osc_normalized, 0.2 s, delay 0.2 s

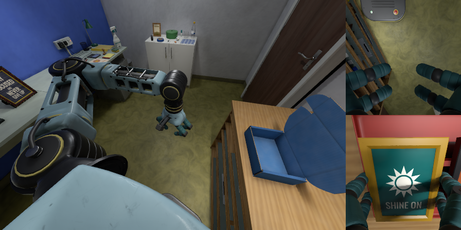R 70 -746 868, 1 0 -100, 96 27 1, 105, tips 19 -60 131, 19 62 131, -19 62 132, -19 -60 132. L 344 191 1012, 0 1 -100, 1 100 1, 32, tips 19 24 109, 19 -24 109, -19 -24 109, -19 24 109. Base. Camera 116 41 1423, 54 37 -76, 56 -83 0

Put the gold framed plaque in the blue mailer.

[0.267, 0.181, 0.005, 0.049, -0.021, 0.111, -0.62, 0.000, 0.000, 0.000, 0.000, 0.000, 0.000, 0.000, 0.000, 0.000, 0.000, 0.000, 0.000, -0.003, 0.002, 0.001, 0.000, 0.000, 0.000, 0.43, 0.000, 0.000, 0.000, 0.000, 0.000, 0.000, 0.000, 0.000, 0.000, 0.000, 0.000, 0.000, 0.000, 0.000, 0.000]
